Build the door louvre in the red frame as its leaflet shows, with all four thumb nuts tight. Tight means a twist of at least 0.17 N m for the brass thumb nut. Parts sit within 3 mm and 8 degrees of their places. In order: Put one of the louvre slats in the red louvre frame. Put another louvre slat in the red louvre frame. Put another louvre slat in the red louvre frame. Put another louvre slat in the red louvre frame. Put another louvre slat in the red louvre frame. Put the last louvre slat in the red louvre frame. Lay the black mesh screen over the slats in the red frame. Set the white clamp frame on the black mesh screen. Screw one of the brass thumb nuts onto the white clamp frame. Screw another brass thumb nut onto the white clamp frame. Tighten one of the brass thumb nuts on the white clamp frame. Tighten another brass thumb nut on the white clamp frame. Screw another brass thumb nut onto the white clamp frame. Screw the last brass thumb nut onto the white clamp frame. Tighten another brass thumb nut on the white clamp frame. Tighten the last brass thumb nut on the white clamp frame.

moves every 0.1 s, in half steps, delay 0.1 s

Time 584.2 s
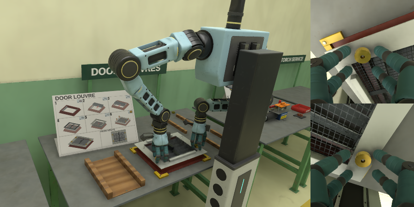C520 R570655526508600499520499598033t519475631i519524631m481524631r481476631e640589540 L518655490507600504447500585034t519525631i519475631m481476631r481525631e478542455

R501502509499356498500e477522580 L496498505500340500500
R499500510499356498500e475518579 L495500503500340500500
R498500508499356498500e475514579 L494500502500340500500
R497500507497354499500 L494500502500340500500
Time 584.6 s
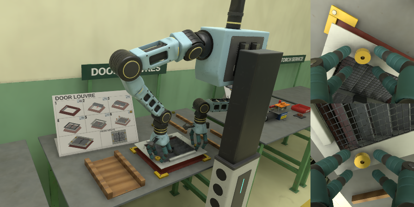C520 R570655527507600505454499589033t519475631i519524631m481524631r481476631e636592552 L517655491502600508403500525034t519525631i519475631m481476631r481525631e479542453

R497500507497354499500 L494498499500340500500
R496500505497356499500 L494498499500340500500
R495500503500356500500 L495498496500340500500
R494500502500356500500e459496575 L497500495500340500500
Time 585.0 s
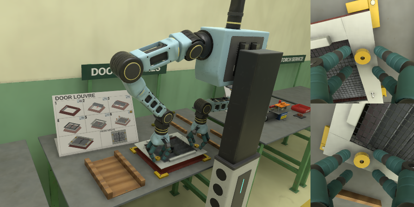C520 R568655528501600508402500520033t519475631i519524631m481524631r481476631e632593564 L515654491495600506425500434034t519525631i519475631m481476631r481525631e480544453

R496500501500356500500 L498500494498340501500
R494500499499356498500 L500500493498340501500
R496500498499356498500 L500498493498340501500
R498500497499356498500 L503498493499340503500
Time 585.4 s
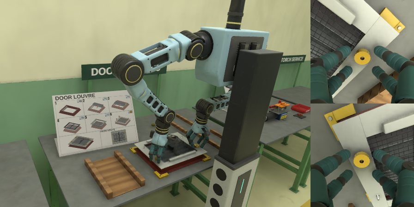C520 R567655528495600507417500444033t519475631i519524631m481524631r481476631e625592575 L515655489492600499502499400034t519525631i519475631m481476631r481525631e481546452

R495502496500354500500 L503498491501340502500
R491502494500354500500e436470562 L503500486501340502500e500496500
R487502492500356500500 L504500481500342500500
R485500488499362498500 L506502479500346500500
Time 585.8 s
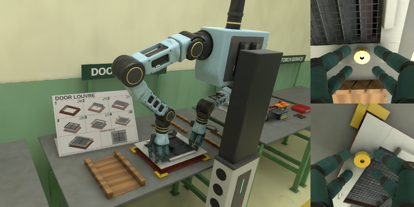C520 R566655527491600503472500404033t519475631i519524631m481524631r481476631e617588585 L515654488494600494571500429034t519525631i519475631m481476631r481525631e481546452

R489500488499378498500t500505500i500496500m500491500r500505500 L509502482498364501500t500494500i500506500m500505500r500495500
R495500489499404498500 L511500488498394501500
R500500493500436500500t500505500i500496500m500496500 L510498493498430501500t500494500i500506500m500505500r500495500
Rt500505500i500496500m500496500r500505500 L508498497500462500500t500494500i500506500m500505500r500495500
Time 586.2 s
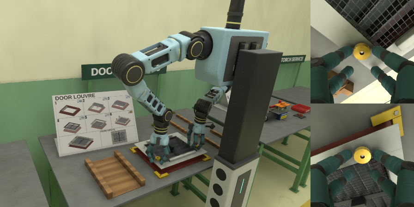C520 R564655525492600497535500406026t519479631i519521631m481518631r481480631e608583590 L516655485500600491600500492024t519520631i519480631m481480631r481521631e481545451

Rt500505500i500496500 Lt500498500m500505500r500495500
Rt500502500i500499500m500500501r500502500 Lt500494498i500509497m500507498r500493498
Rt500505498i500492497m500493497r500507497 Lt500490495i500517492m500513494r500486494
Rt500510496i500483494m500485494r500514494 L503500501t500488494i500519491m500514493r500485493
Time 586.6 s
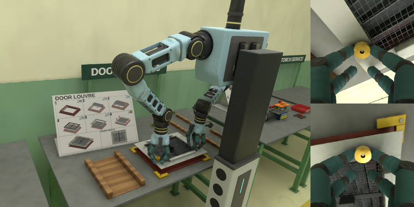C520 R564655525492600496544500410020t519483631i519519631m481515631r481484630e607583590 L517655485501600491600500503019t519517631i519482631m481488629r481512629e481544451

Rt500512495i500480492m500482492r500517493 Lt500490496i500517493m500509496r500491496
Rt500510496i500482493m500489495r500511496 Lt500489496i500517493
Rt500511496i500481493m500493497 Lt500488496i500520492m500506498r500494498
R503498498i500483494m500494498r500506498 Li500520491m500507497r500494497
Rt499510496i500484494m500495498r500505498 L503496501m500506497
Rt499509497i500485495m500496499r500504499 Li500519492
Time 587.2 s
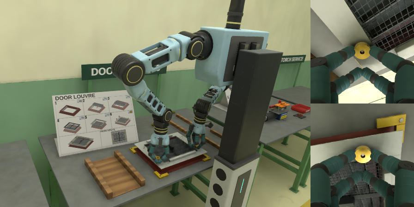C520 R564655525492600496544500410018t519484630i519518631m481506627r481493627e607583590 L517655485501600491600500503018t519517630i519483631m481494627r481506627e481545451

Rt500508497i500486495m500497499r500503499
Ri500487496r500502499 Lt500489496m500504498r500496498
Rt500508498i500488496m500498499r500501499
Li500518493
R504498499500502500500t500507498i500489497m500499500r500501500 L503498501500502500500
R502498503500520500500i500490497r500501500 L500498500500524500500
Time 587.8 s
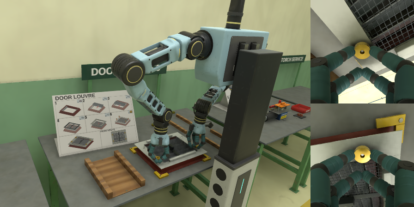C520 R564655524492600496544500410018t519483631i519518631m481506628r481492628e607583590 L517655485501600491600500503018t519517630i519483631m481494627r481506627e481545451

R502500506500546500500t500507498i500491497m500501500r500500501 L496498501501550502500
R501500512500582500500t500506498i500492497r500499500 L491498504501590502500
R501500516500612500500t500505498m500502500r500498500 L487498506500622500500
R504498517500632500500i500493498 L485498510500646500500
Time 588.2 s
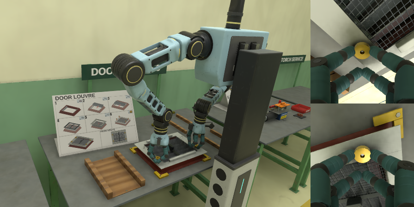C520 R564655526492600499510500401019t519483631i519518631m481507628r481491628e612585587 L515655485497600492594500465018t519517630i519483631m481494627r481506627e481545451

R508500519500640500500 L486498514500656500500
R512500518500644500500t500508497i500490497m500498499r500502499 L489498519502660499500
R514500517500646500500t500510496i500489496m500495498r500505498 L493496522502660499500
R517498515501646502500t500511496i500488495m500494498r500506498e554520445 L498496523500660500500
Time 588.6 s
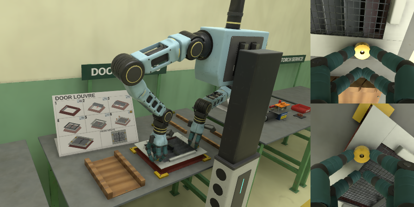C520 R565655529494600504439500421018t519483631i519517631m481507628r481492628e622590580 L512655488493600497536500407018t519517631i519483631m481494627r481506627e481545452

R519498511503646501500i500487495e551516442 L504498524500660500500
R522498507503646501500t500510497 L508498523500662500500
R524498503500646500500i500488496 L514498522500662500500
R523498499500646500500m500497499r500503499 L518496519500662500500
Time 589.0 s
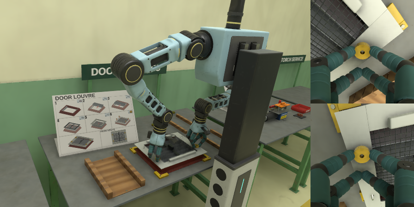C520 R567655530498600508402500478018t519483631i519517631m481506628r481493628e630592571 L512655491492600503462500408018t519517631i519483631m481494627r481506627e480544452

R524498496500646500500t500509497i500489496m500498499r500502499 L522498514500660500500e491496511
R521498491502646499500i500490496m500499499 L524498511500660500500
R518498488502644499500t500508498i500491497r500501500e536496424 L526498507499660498500
R516498485503644501500m500499500e532492421 L527496501499660498500
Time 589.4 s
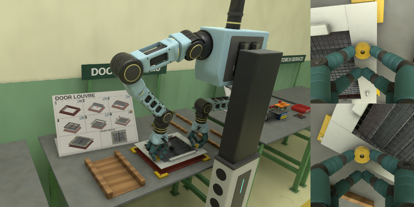C520 R571655530505600506415501553018t518483631i519517631m481506628r481492628e637593559 L515655494497600508405500470018t519517631i519483631m481494627r481506627e479544454

R514498481503644501500e532488421 L527498497499660498500
R511498481501646502500i499492497m500500501r500500499e528484416 L525498491502660499500
R506498479500646500500t501506498i499492497m500501500r500499500e523478415 L523498487502660499500
R501500480500646500500t501505498i499493498m500502500r500498501e519474413 L518496483500660500500
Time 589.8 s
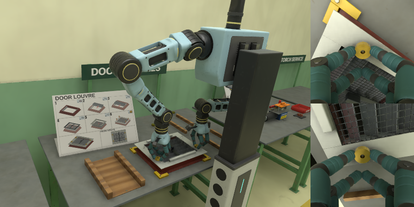C520 R573655527508600500487501599019t518483631i519518631m481507629r481492628e641591546 L519655493505600507422500563018t519518631i519484631m481494627r481506627e478544456

R497500481502644499500t501504498i499494498m500503500r500497501e513470415 L516498480500660500500
R493498483502642499500i499494498e509468415 L510498479500656500500
R493498486502634499500t500503499i499495498m500501500r500499500e506466422 L506498479500648500500t499491497i500513495m500503499r500497499
R493498490503608501500t500501500i500498500m500499500r500501500 L503496483500620500500t500497499i500504498m500501499r500499499
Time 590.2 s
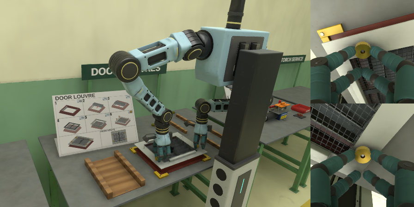C520 R572655524508600495553500585019t519483631i519519631m481509629r481489629e643586533 L521655490509600501485500599018t519518631i519483631m481494627r481506627e477543457

R496500493503580501500t500499500i500501500m500499500r500501500 L501496487500590500500t500501500i500499500m500499500r500501500
R498500497501548502500t500497500i500503500m500502500r500498500 L501498494500554500500t500503500i500497500m500497500r500503500
Rt500495500i500505500m500505500r500495500 L501498497t500505500i500496500m500495500r500505500
Rt500492500i500507500m500512502r500489502 Lt500507500i500493500m500488503r500512503
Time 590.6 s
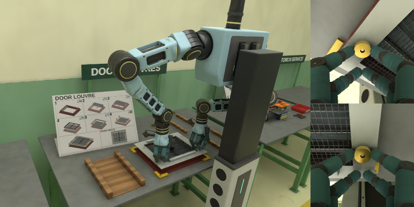C520 R571655522505600493584500555024t519481631i519521631m481510629r481489629e643583527 L521655488509600497533500594023t519520631i519481631m481492627r481508627e476543458

Rt500495500i500503500m500512502r500489502 Lt500504500i500495500m500487503r500513503
Rt500498500m500510502r500491502 Li500497500m500489503r500511503
Rm500506501 Lt499500500m500493502r500507502
hold
